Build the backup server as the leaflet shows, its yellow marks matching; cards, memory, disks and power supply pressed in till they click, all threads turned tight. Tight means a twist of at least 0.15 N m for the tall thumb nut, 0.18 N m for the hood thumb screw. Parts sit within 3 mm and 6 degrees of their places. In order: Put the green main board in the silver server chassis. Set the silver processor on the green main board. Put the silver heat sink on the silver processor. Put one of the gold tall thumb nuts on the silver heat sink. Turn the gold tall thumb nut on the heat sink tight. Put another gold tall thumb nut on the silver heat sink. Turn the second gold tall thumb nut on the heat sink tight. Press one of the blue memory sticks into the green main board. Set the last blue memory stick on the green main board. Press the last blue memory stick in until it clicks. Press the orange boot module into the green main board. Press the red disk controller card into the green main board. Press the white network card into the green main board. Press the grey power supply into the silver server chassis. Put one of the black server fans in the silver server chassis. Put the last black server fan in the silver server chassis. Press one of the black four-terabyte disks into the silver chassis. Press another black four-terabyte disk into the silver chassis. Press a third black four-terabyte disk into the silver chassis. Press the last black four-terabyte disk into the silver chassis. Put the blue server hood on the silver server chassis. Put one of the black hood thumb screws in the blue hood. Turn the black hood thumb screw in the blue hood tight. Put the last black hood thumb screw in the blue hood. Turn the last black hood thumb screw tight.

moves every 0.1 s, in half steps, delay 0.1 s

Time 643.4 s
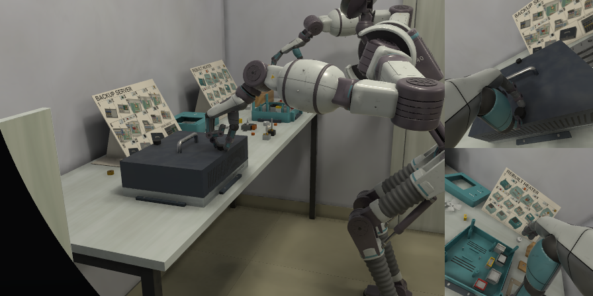C516 R584574851501600500408501539119t521472643i530644645m506645645e723513851 L496598601495600501599505485003t510458653i535424654m509445588e618555530

Lt496498500i504500500
Lt496501500i505498500
Lt499503500i502496500
Lt505507500i496493500
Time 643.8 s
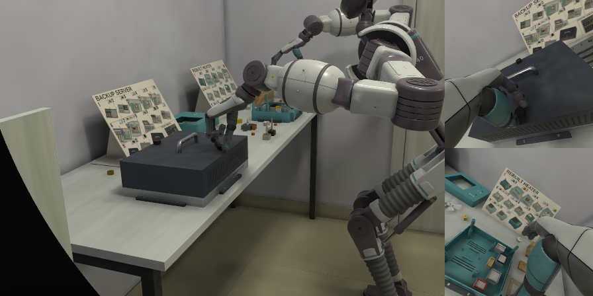C516 R584574851501600500408501539119t521472643i530644645m506645645e723513851 L496598601495600501599505485000t503455653i540426654m509445588e618555530

Lt512509500i488491500
Lt516509499i484492500
Lt513504499i487497500
Lt507498499i493503499
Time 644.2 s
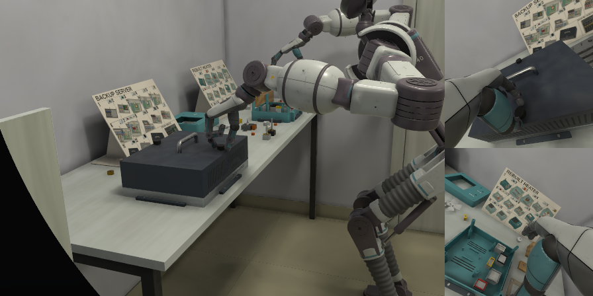C516 R584574851501600500408501539119t521472643i530644645m506645645e723513851 L496598601495600501599505485013t514464653i530416655m509445588e618555530

Lt503491499i498509499
Lt502489498i501511498
Lt500491498i502510498
Lt498491498
